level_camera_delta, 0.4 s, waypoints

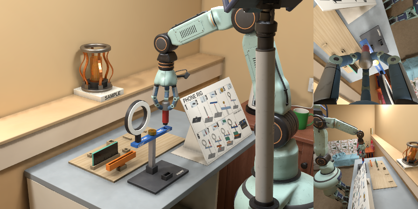R 42 588 1593, 0 100 -1, -12 -1 -99, 24, tips 0 -21 145, 18 11 145, -16 9 146. Base. Camera 1719, 0 34 94, 100 -1 0

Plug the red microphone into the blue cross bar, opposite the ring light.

R501507499500500500501t500532480i462478467m537475465
